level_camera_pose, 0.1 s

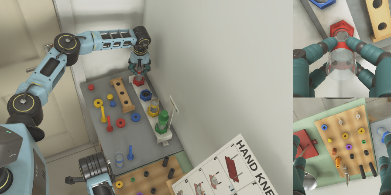R -98 1026 270, 0 100 0, -8 0 100, 112, tips 19 -66 131, 19 66 131, -19 66 131, -19 -66 131. L 26 1165 855, 0 100 0, -100 0 3, 11, tips 19 13 130, 19 -14 131, -19 -15 131, -19 15 130. Base. Camera 1308, 4 85 52, 100 -5 0
R475756317500600500492500600112t500500500i500500500m500500500r500500500 L506791464500600500400500503011t500500500i500500500m500500500r500500500 B500500500

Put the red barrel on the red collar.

L507793464500600500400500503000t500493497i500513495m500513495r500487495
